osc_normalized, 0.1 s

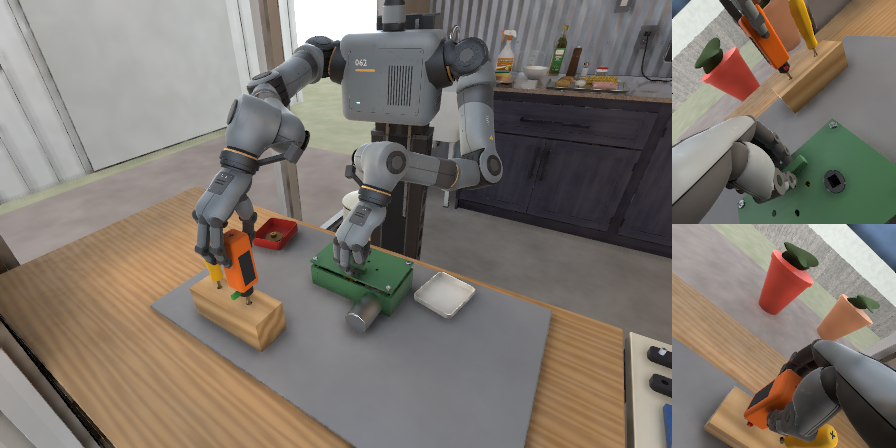R 784 -48 204, -1 1 -100, 99 -17 -1, 36, tips 16 20 124, 26 72 125, 6 73 124, -13 41 58. L 613 100 93, -8 2 -100, -96 25 8, 6, tips 18 -37 124, 25 -60 124, 6 -58 124, -13 -38 60. Camera 1143 325 548, -76 -38 -53, -42 91 -4

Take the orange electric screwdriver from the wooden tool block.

[0.000, 0.000, 0.000, 0.000, 0.000, 0.000, 0.56, 0.000, 0.000, 0.000, 0.000, 0.000, 0.000, 0.000, 0.000, 0.000, 0.000, 0.000, 0.000, -0.003, 0.003, -0.011, 0.000, 0.000, 0.000, 1.00, 0.000, 0.000, 0.000, 0.000, 0.000, 0.000, 0.000, 0.000, 0.000, 0.000, 0.000, 0.000]
